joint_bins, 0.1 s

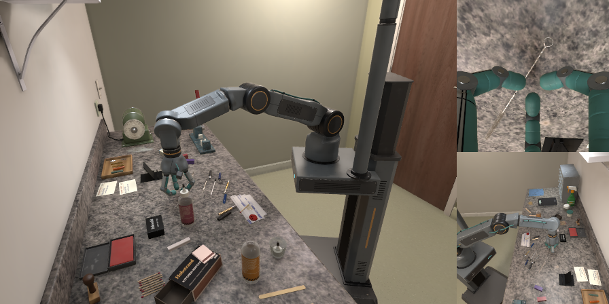R joints -34 62 43 -26 89 8, 618 381 37, 0 0 -100, 100 0 0, 19, tips 0 -18 132, 15 9 133, -15 9 132. Torso joints 529. Camera 301 1149 559, 15 -90 -42, -99 -14 -4

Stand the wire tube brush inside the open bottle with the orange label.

128 130 129 129 124 130 34 128 128 128 128 128 128 128 128 128 128
